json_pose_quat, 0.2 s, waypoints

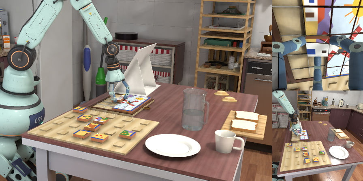R 391 159 37, 16 5 -99, 77 -64 9, 52, tips 0 -35 146, 31 17 146, -27 16 145. Base. Camera 852 -1445 527, -22 94 -26, 97 23 4
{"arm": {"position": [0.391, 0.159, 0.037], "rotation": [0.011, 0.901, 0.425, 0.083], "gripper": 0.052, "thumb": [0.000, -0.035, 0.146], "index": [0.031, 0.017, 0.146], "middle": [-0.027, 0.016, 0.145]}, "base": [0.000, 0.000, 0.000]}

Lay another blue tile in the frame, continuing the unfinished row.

{"arm": {"position": [0.390, 0.159, 0.034], "rotation": [0.011, 0.901, 0.426, 0.083], "gripper": 0.037, "thumb": [0.000, -0.029, 0.145], "index": [0.024, 0.012, 0.144], "middle": [-0.024, 0.013, 0.144]}}
